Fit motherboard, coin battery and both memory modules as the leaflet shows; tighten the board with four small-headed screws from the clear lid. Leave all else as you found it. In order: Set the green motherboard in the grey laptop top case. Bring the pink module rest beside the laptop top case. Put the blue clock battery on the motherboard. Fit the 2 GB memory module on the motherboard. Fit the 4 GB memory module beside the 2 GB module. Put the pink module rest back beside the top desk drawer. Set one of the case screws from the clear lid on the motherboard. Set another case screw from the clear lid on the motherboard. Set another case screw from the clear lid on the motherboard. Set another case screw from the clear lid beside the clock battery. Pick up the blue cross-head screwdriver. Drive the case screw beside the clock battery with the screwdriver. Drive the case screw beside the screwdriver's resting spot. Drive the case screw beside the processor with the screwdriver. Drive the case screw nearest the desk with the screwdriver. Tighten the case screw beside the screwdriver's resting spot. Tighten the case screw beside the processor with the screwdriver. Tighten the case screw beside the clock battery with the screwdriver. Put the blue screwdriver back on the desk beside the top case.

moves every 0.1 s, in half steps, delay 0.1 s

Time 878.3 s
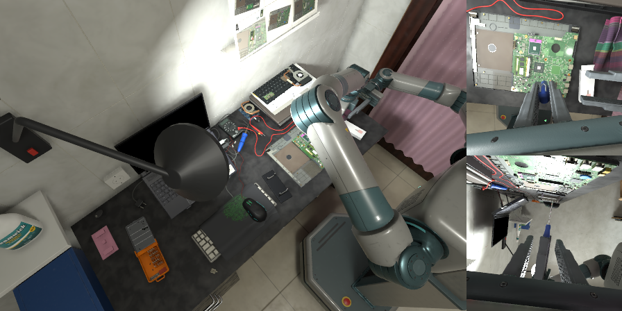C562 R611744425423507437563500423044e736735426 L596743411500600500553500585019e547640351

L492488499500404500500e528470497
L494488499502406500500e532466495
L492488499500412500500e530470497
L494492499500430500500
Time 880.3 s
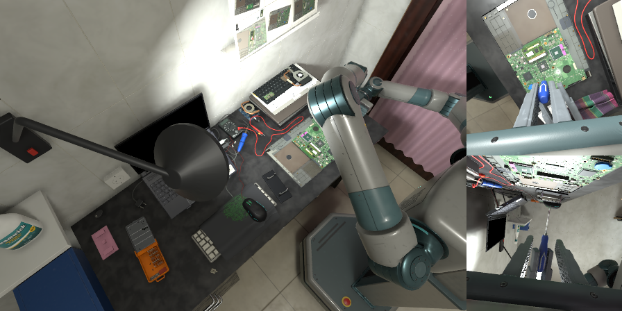C562 R596746414423507437564500423044e728742426 L594740412500600500467500594019e555630350

R485500486e490504502
Re494504501
hold
R499498496500500500460
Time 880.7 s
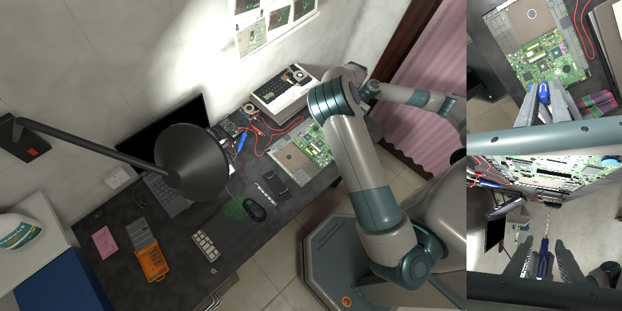C562 R593746412423507437563500423044e726743427 L594740412500600500467500594019e555630350

R500498498500500500460
R500498498500500500465
R500498498
hold
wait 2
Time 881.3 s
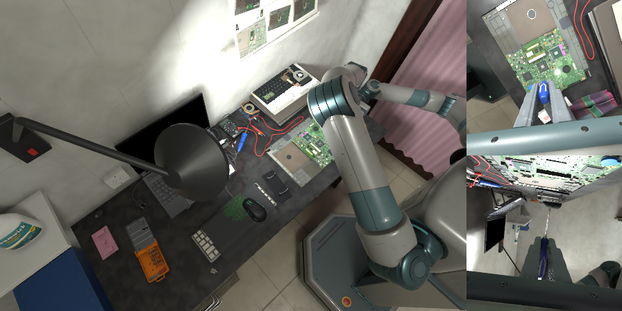C562 R593746411423507437564500423014e726743427 L594740412500600500467500594019e555630349

hold
L501498496500500500531
hold
hold
hold
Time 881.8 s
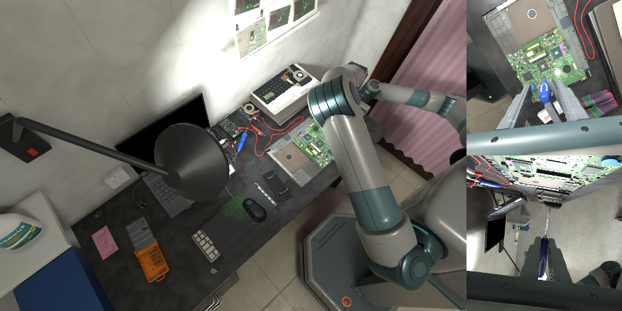C562 R593746412423507437563500423014e726743427 L595740412500600500467500594050e555630349

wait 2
L500482498
L498464498
L495434495
L492416487500500500506e493462469
L477418470500502500500e478458457
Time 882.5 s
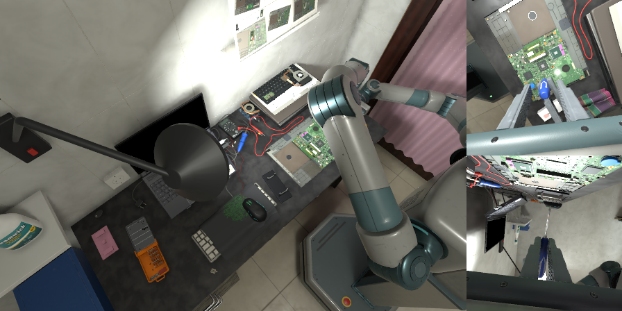C562 R593746412423507437563500423014e726743427 L594735412500600500467500594050e555628348

R500498498502500500500 L457436453500504500514e463462448
R501502504510500500500 L433462430500508500500e440470435
R500508510522498498500 L419480417500508500509e427476427
R504516522544496495500 L411492408500508500500e422482422
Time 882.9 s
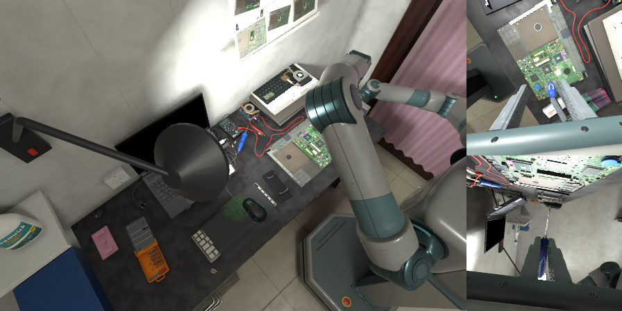C562 R593746412423508437563501423014e726742427 L588723405500600500469500595064e549620338

R506522534561490491500 L411494406498510500508e423488418
R510528545576484491500 L411496406498510500500e424494414
R511530551581478488500 L413494405498510500509e426498411
R511530553583474486500 L411494406498508500500e429500407
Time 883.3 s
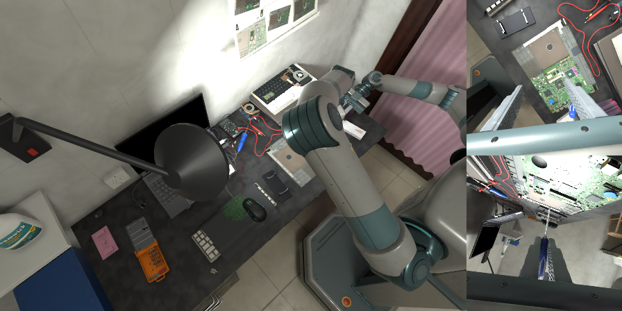C562 R594750417427532439568524431014e724734432 L571722389500600500475500597081e535616322

R513528553582468484500 L411496406498508500510e433504404
R515528554580464482500 L415496409498508500500e424524401
R516528556576458479500 L420496414498508500500e421538404
R516528556571454478500 L436496432500508500500
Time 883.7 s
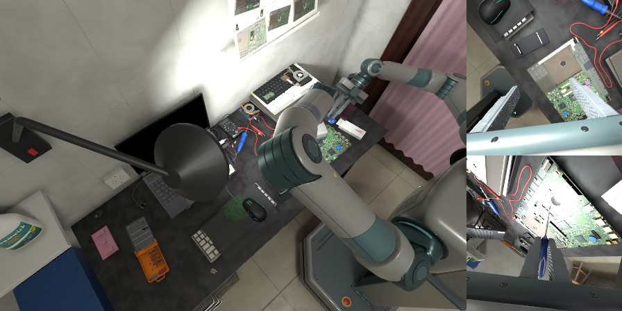C562 R597756427442566452581545463014e717725439 L556721373500600500480500598100e521617303

R516526558569450474500 L453498451
R518524558564446471500 L477498473
R520522557559444467500
R520522557555444464500 L499498496498500500500
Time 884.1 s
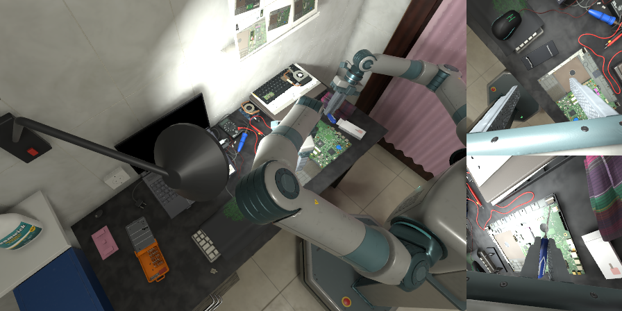C562 R599761438466590472592538509014e705718445 L546721363500600501483499599100e513622291

R518526556548444463500
R512542549537454467500
R507560539526466473500
R500578526515480483500
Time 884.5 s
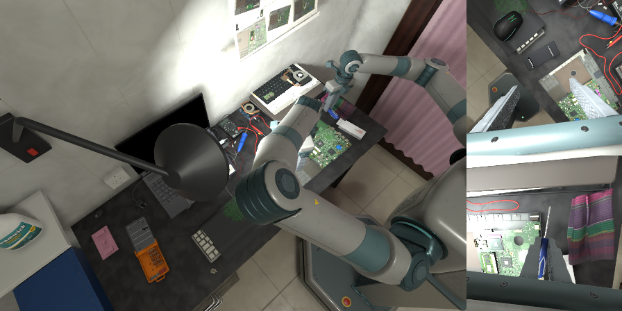C562 R602766449492599494587510548014e691713448 L546721363500600500483500599100e513621291

R497582517
R495568509
R497544505
R498524498
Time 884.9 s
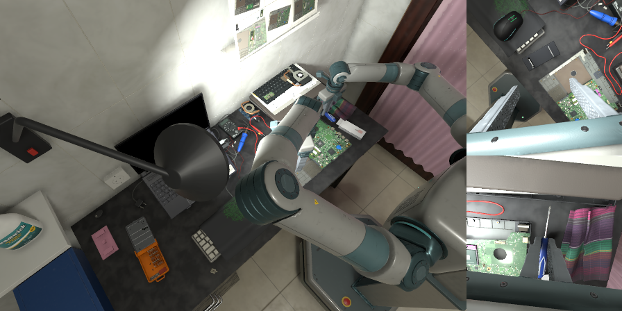C562 R602780453500600500583500556014e687718446 L546721363500600500483500599100e513621291

R500512498500500502510
R502504498500500500508
R502502498500500500500
hold
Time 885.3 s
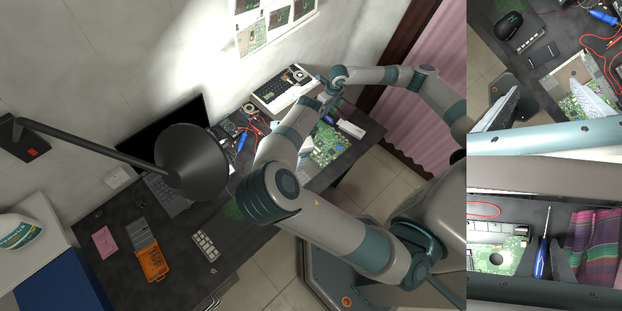C562 R602784453500600500583500556023e687719446 L546721363500600500483500599100e513621291

hold
hold
hold
hold
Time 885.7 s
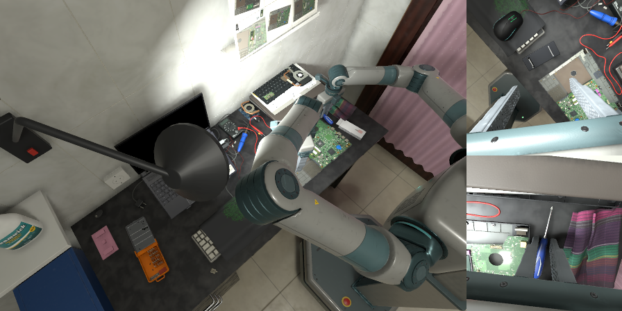C562 R602784453500600500583500556022e687719446 L546721363500600500483500599100e513621291

L502498500
R502498500
hold
hold
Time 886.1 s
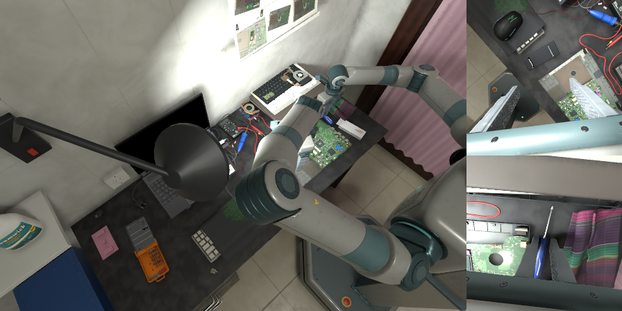C562 R602784453500600500583500556022e687719446 L546721363500600500483500599100e513621291

hold
R500488498
R502476498
R503454495500504500500
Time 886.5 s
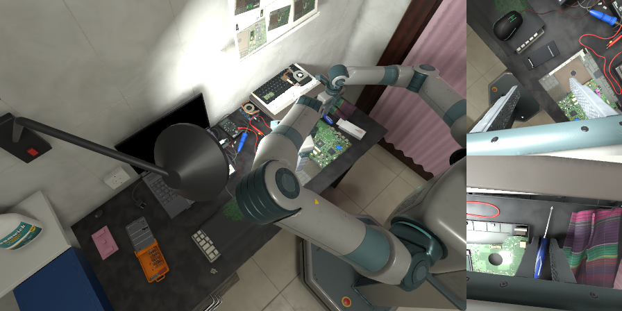C562 R602784453500600500583500556022e687719446 L546721363500600500483500599100e513621291

R509436490500512500513e504468510
R521418480500530500500
R537410467500552500515
R551404457500570500500e538460508
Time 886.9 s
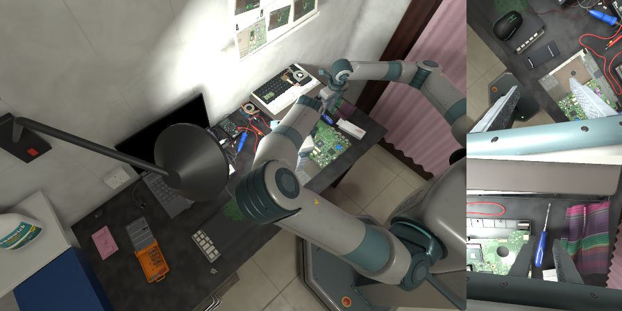C562 R603774452500600500587500549035e688714447 L546721363500600500483500599100e513621291

R560402449500584498516e548444510
R564400444500590498500e551420512
R565402442498592498515e548422508
R565402442498592498500e547418504
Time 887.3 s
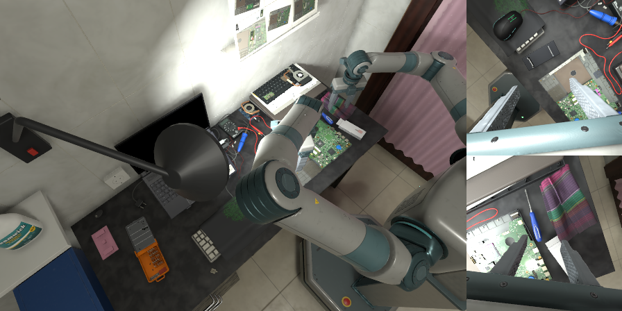C562 R613756444499600501600501503066e697704449 L546721363500600500483500599100e513621291

R565402442498592498515e545424500
R564404444498590498500e542430497 Le499502504
R560410447498584498504e540434495 Le498502502
R548428459498566498500e532448495
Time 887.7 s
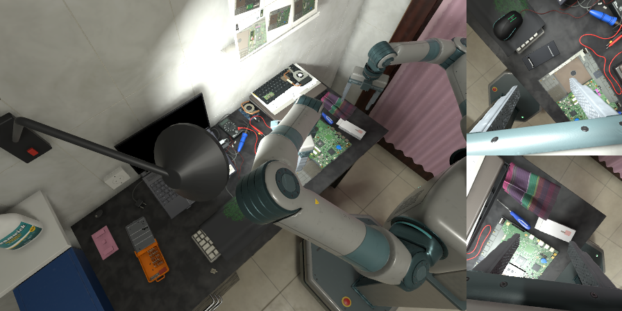C562 R625739434499600501586501449096e706690449 L546721363500600500483500599100e513622291

R533448470498546498500e517462495
R517472483498526498500
hold
hold
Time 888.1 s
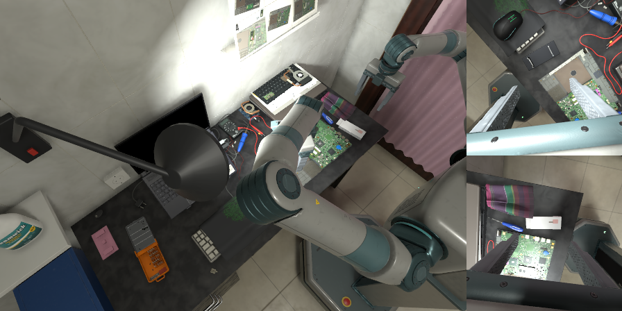C562 R631729428500600501564501423100e711683448 L546721363500600500483500599100e513622291

hold
hold
hold
hold
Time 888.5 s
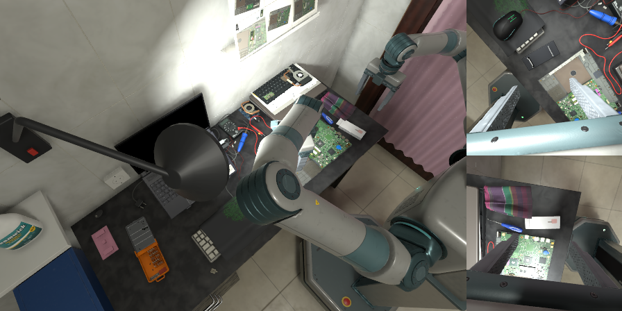C562 R632729428500600500563500423100e711682448 L546721363500600500483500599100e513622291

hold
hold
hold
hold
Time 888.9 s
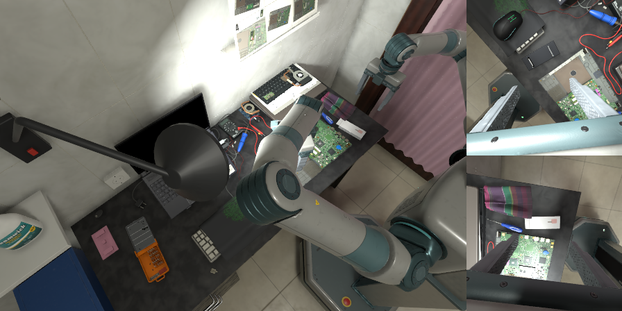C562 R632729428500600500563500423100e711682448 L546721363500600500483500599100e513622291

hold
hold
hold
hold
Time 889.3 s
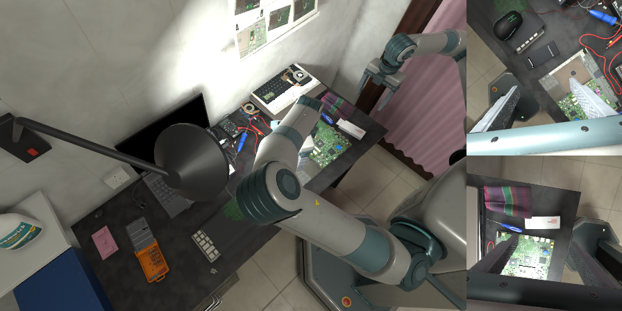C562 R632729428500600500563500423100e711682448 L546721363500600500483500599100e513622291

done
